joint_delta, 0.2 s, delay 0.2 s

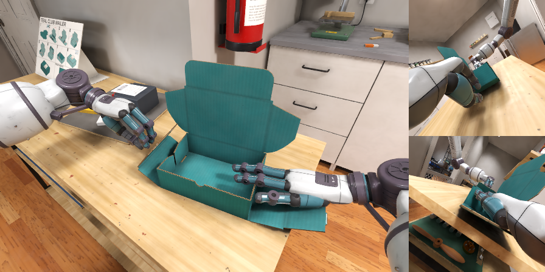R joints 46 35 -29 72 108 -84 -90, 637 -205 -24, -9 48 -87, -6 87 48, 34, tips 72 128 92, 38 177 120, 6 188 127. L joints 37 38 -21 91 110 -72 -79, 618 171 61, 4 -56 -83, -5 83 -56, 13, tips 21 -41 153, 29 -75 154, 6 -74 155. Torso joints 501. Base. Camera 298 -211 441, 68 39 -62, 47 -88 -3

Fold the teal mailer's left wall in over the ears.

R502501492500485505505485t499500500i503496504m495496505 L501489487503495521501499t499499500i500501500m500500500 B500500500
